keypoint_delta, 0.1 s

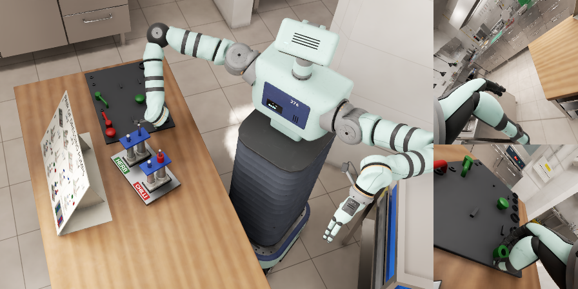R -158 1516 1209, 0 100 0, -4 0 100, 20, tips 13 21 104, 17 54 106, 3 53 105. L 406 1178 596, 0 100 0, 62 0 79, 81, tips 13 10 103, 18 -89 104, 3 -90 105. Base. Camera 1544, 5 81 59, 100 -6 0

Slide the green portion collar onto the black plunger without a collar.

R499464498499500515500500483t501517496i500490497m501494498 L500500500
